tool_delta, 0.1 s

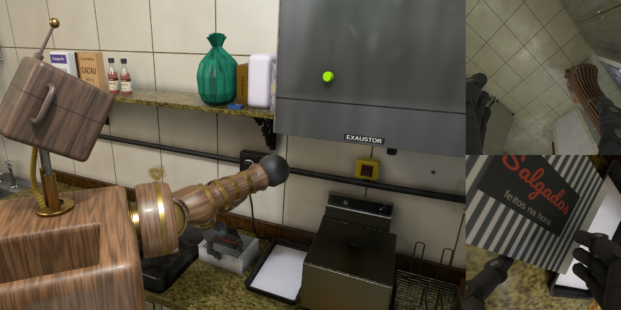R -15 802 1132, 48 87 14, 86 -49 14, 72, tips 0 -46 145, 23 44 147, 0 44 147, -23 44 147. L -1087 352 845, 0 100 0, 95 0 33, 126, tips 0 76 145, 23 -74 147, 0 -74 147, -23 -74 147. Camera 888, 0 34 94, 100 0 0

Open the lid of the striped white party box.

R518509503496507497501t500500500i500500500m500500500r500500500 L500500500
